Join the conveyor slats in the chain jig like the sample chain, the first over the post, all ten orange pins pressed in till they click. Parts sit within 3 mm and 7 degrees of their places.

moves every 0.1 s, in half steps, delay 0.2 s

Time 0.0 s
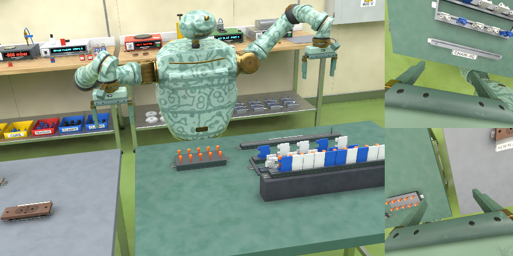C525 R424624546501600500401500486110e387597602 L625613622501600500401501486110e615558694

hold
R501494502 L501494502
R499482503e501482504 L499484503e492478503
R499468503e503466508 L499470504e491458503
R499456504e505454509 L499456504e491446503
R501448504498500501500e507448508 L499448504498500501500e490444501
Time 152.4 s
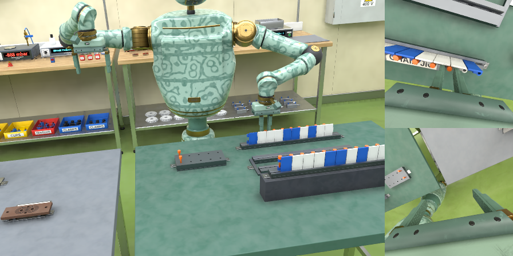C525 R398589598500600500400500505110e362564653 L570668611499600498401499485022e627598654

L493466498
L471468491
L445480481
L410494472
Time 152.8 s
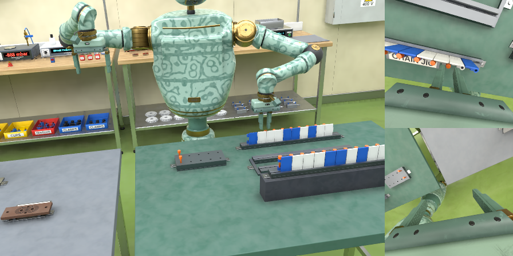C525 R399589598500600500400500505110e362564653 L568663610499600498401499485022e627598653

L386502463
L371504457499500498500
L367504457
L368504459e382542415
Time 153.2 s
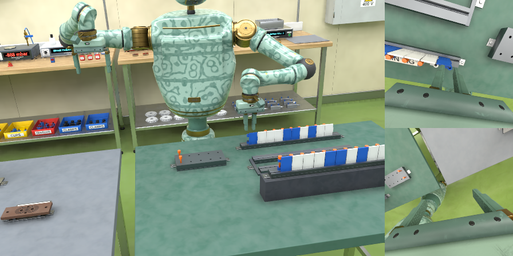C525 R399589598500600500400500505110e362564653 L546663603500600498401499484022e611612635

L370504460e381532429
L370504460e377522438
L368504459e374514446
L368504459e369506458
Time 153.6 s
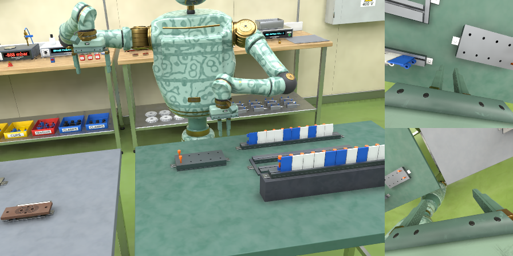C525 R399589598500600500400500505110e362564653 L514664593500600499401500484022e585619618

L369504458e369500471
L377504462e373496482
L387504465e381492492
L414504472
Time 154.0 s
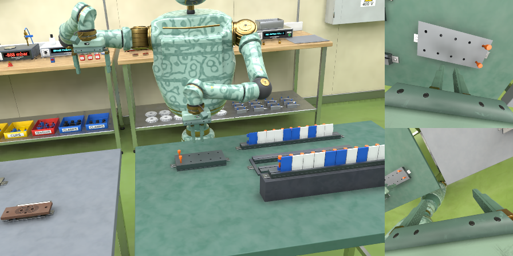C525 R398590598500600500400500505110e362564653 L490665585501600499401501485022e557619611

L445502481
L473502490
hold
L500502500
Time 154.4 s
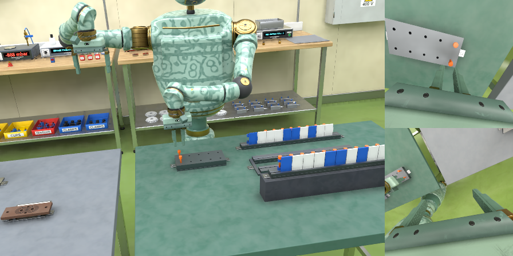C525 R398590598500600500400500505110e362564653 L477666581500600499401500485022e543616610

hold
L501502502
L503512501
L502524499
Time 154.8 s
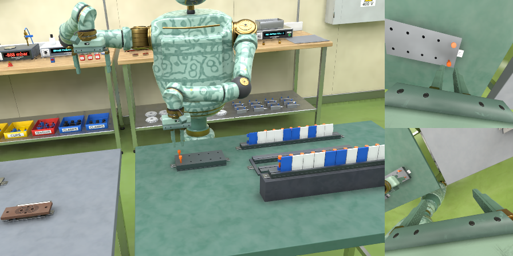C525 R398590598500600500400500505110e362564653 L477666581500600499401499484022e543617611

L502530499
L500526500
L501518502
L501508502500500500478
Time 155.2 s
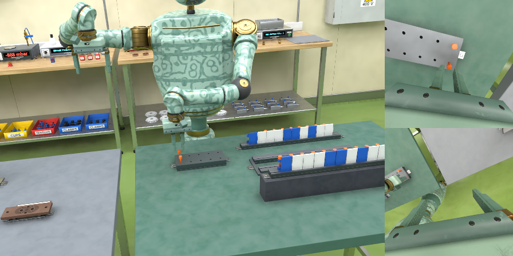C525 R398590598500600500400500505110e362564653 L477672581500600499401499484022e542619612

hold
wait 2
L502496499
L500482500
L500464500
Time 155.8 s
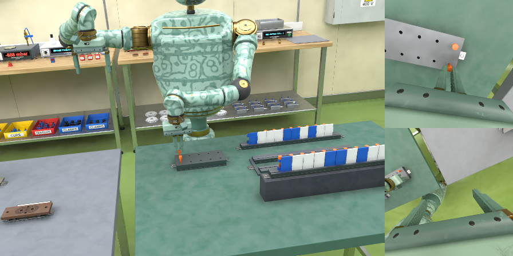C525 R398590598500600500400500505110e362564653 L477672581500600499401499484011e542619612

L501438502
L505420502
L524426509
L548446517
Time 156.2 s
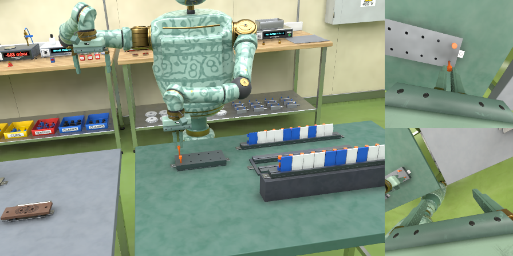C525 R398590598500600500400500505110e362564653 L477661581499600498401499484011e544615609

L579472528
L606488538e606504502
L620498543e617508515
L626502546e623504526
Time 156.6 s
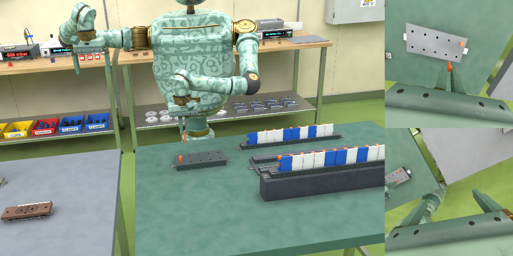C525 R398590598501600500400501505110e362564653 L492653586499600498401499484011e561613607

L623502545503500497500e620498535
L621500545e617494545
L623500545e617492557
L624502547e617488570
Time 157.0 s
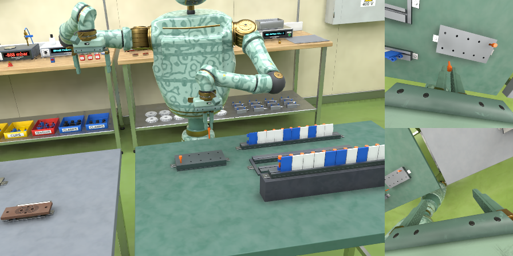C525 R398589598501600500400501505110e362564653 L518653595500600498401499484011e586613614

L624500547502500499500e614482581
L623500545e608474592
L615502541502500499500
L603504537
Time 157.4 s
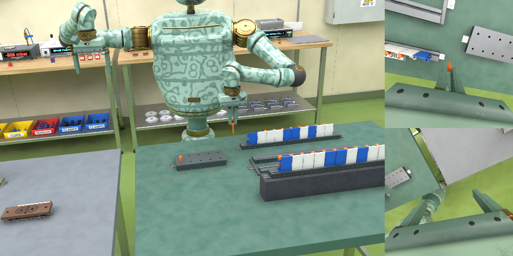C525 R399590598501600500400501505110e362564653 L540653603500600498401499485011e610610631

L574512525
L544518512
L522514503
hold
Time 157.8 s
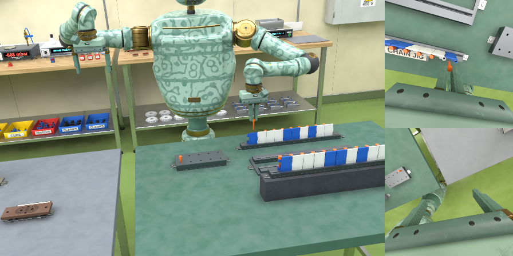C525 R399589598500600500400500505110e362564653 L560655610500600499401500485011e622602646

hold
hold
L499506503496500499500
L499514503494500500500
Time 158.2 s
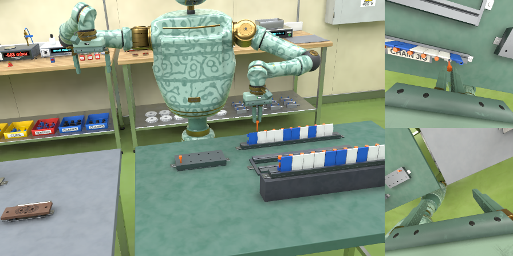C525 R398589598500600500400500505110e362564653 L561656610500600499401500485011e623602647

L501518502
L501520502498500501500
L500526500
L500530500
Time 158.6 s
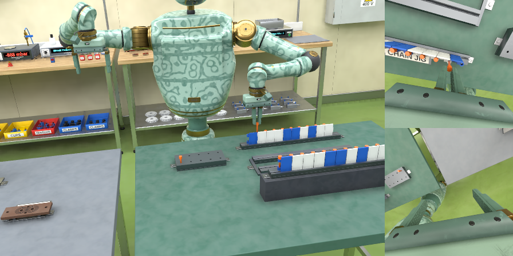C525 R398589598500600500400500505110e362564653 L561660610500600496401499485011e623604649

L500534500
L499536503
L499538503
L498544501
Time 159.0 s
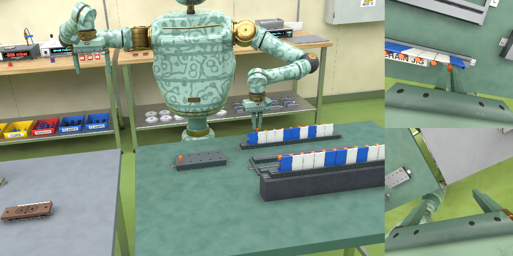C525 R398589598500600500400500505110e362564653 L561665610500600495401500485011e622606650

L498536501
L499526503
L499512503
L501500502
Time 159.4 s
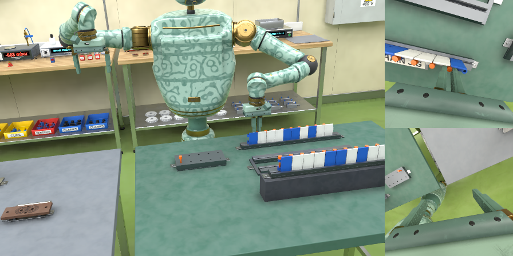C525 R398589598500600500400501505110e362564653 L561669610501600494401500485011e622608650

L499498503
L499498503501500502511
hold
hold
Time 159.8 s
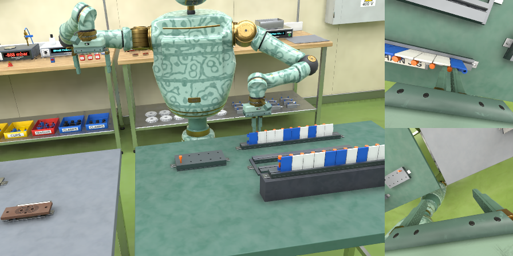C525 R398590598500600500400500505110e362564653 L561669610500600495401499485022e622608650

hold
hold
hold
hold
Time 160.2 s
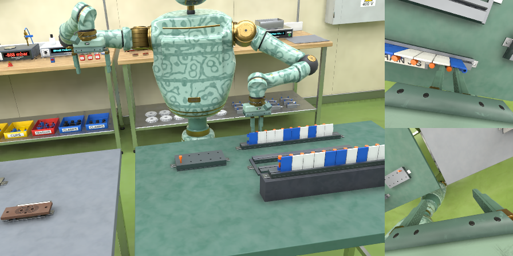C525 R398589598500600500400500505110e362564653 L561669610500600495401499485022e622607650

L500482500
L496466499
L477468489
L454480476
L425492460e435552433
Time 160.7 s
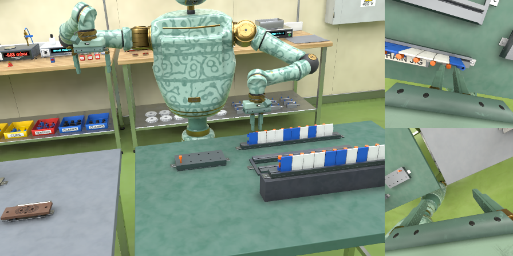C525 R399589598500600500400500505110e362564653 L557663608500600495401499485022e621607648

L400500450502500499500e410558417
L386504444e395548409
L383502441e390534413
L383502443500500500500e387524424
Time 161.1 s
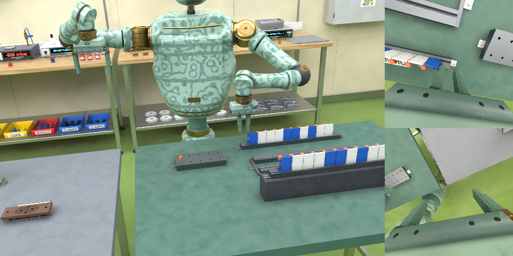C525 R398589598500600500400500505110e362564653 L539663599500600497401499484022e604617631

L383504443e383516434
L383504443500500500500e381508443
L383504443e378504453
L381504441501500502500e374498465
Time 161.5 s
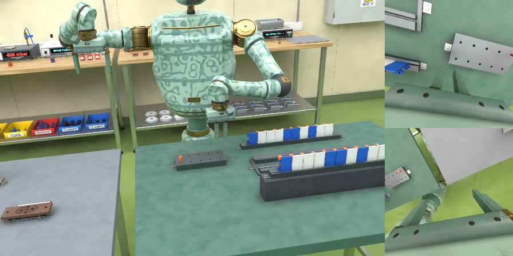C525 R398590598500600500400500505110e362564653 L512664585501600498401500484022e580621617

L383504443e373490474
L390502445e375482481
L400502450
L424502463
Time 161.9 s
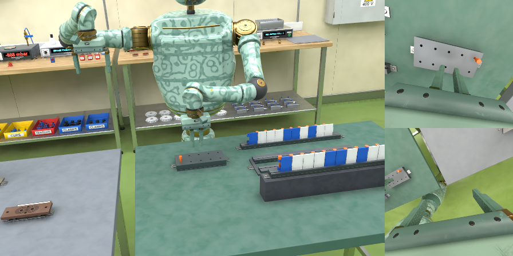C525 R398590598500600500400500505110e362564653 L488665573501600500401500484022e553618610

L451502474
L478502486
hold
hold
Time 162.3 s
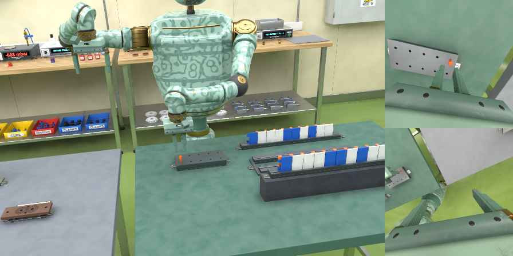C525 R398590598500600500400500505110e362564653 L479666569500600499401500485022e539614609

hold
L500512500
L500524500502500499500
L503530501
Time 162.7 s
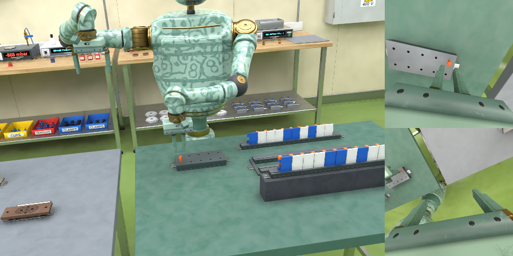C525 R398590598500600500400500505110e362564653 L479667569500600499401499484022e539614610

L503526501
L502518499
L500508500498498501478
hold
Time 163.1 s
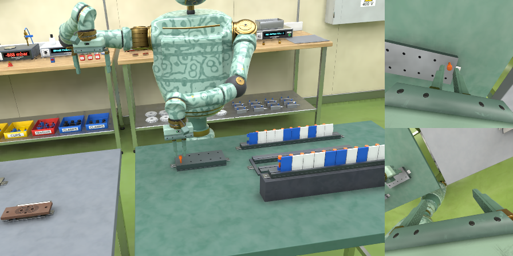C525 R398590598500600500400500505110e362564653 L479672569500600500401500484022e538616611

L501500502500500500500
hold
L500496500
L500480500
L500458500
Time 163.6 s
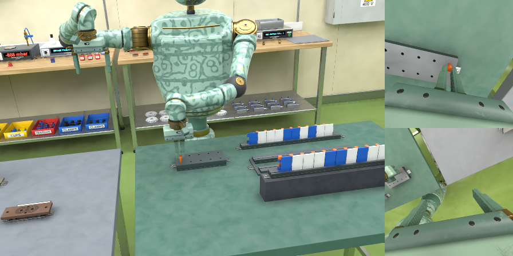C525 R398590598500600500400500505110e362564653 L479672569500600499401500484010e538616611

L503432501
L508416506
L529428517
L557452531
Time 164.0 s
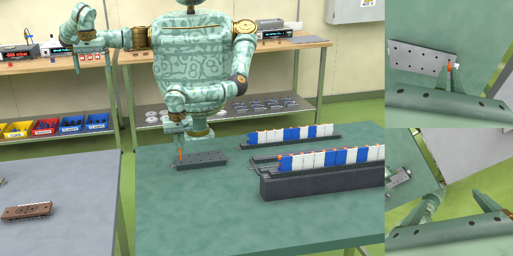C525 R398590598500600500400500505110e362564653 L480657569500600499401499484010e540612608

L589478550
L611494564
L621502571
L622502572e631506531
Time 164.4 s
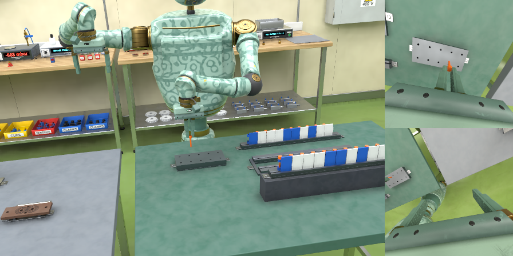C525 R398590598501600500400501505110e362564653 L496653578499600498401499484010e561614608

L622502572e626504541
L623500570504500499500e624498553
L623502570e621490564
L621500571e617484576
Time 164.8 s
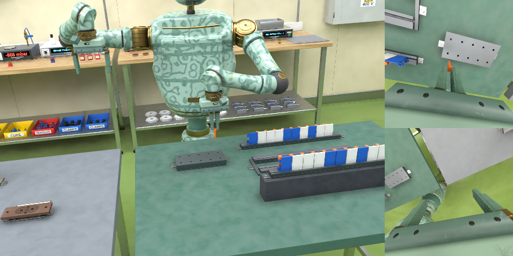C525 R398590598501600500400501505110e362564653 L521653592499600498401499484010e588615616

L614502567e609482583
L602504558e592478583
L577512539e566482570
L551518519e538492550
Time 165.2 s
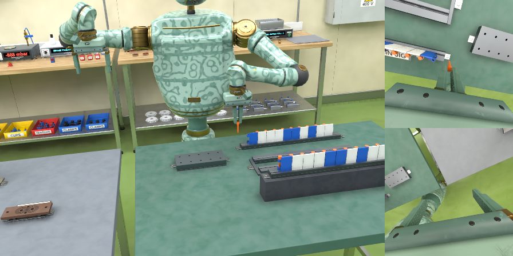C525 R398589598501600500400501505110e362564653 L544653606499600498401499484010e610611633

L525516506
hold
hold
hold
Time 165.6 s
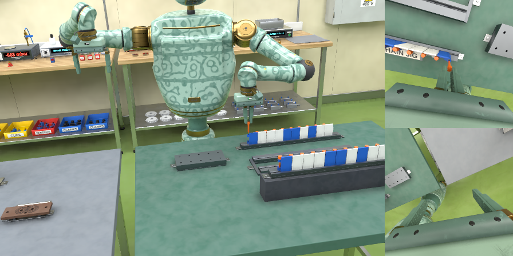C525 R398590598500600500400500505110e362564653 L551656608500600499401500484010e615610640

L501504502499500503500
L501510502495500504500
L499516503
L499518503
L501524502
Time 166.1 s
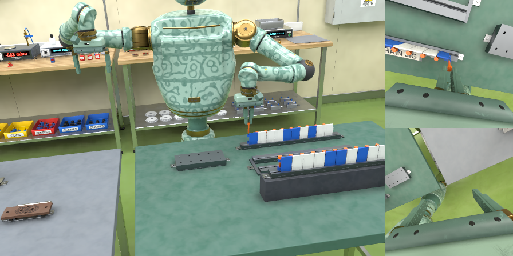C525 R398590598500600500400500505110e362564653 L551657608499600497401498484010e616612642

L500532500
L500536500
L500534500
L500536500
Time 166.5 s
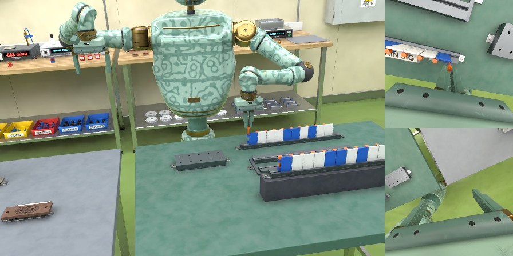C525 R398589598500600500400500505110e362564653 L551664608499600497401498484010e615614645

L501542502
L499536503
L499524503
L501512502
